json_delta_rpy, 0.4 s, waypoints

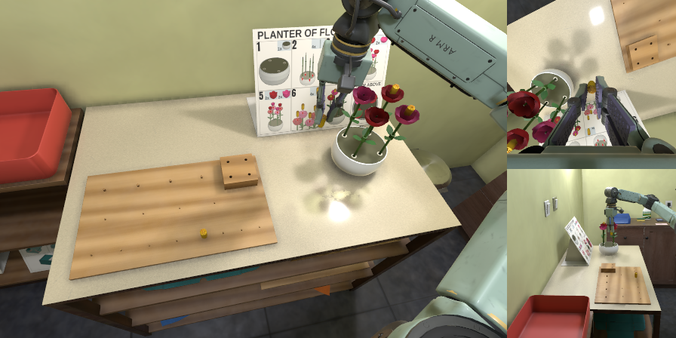R 697 77 230, -1 1 -100, 3 100 1, 13. Base. Camera 229 197 629, 59 3 -81, 13 -99 6

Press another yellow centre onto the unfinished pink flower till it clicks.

{"arm": {"position": {"x": 68.7, "y": -61.5, "z": 40.0}, "rotation": {"roll": -0.6, "pitch": -0.4, "yaw": 0.0}, "grip": 0.00}, "base": {"forward": 0.4, "left": -0.1, "turn_left": 0.0}}
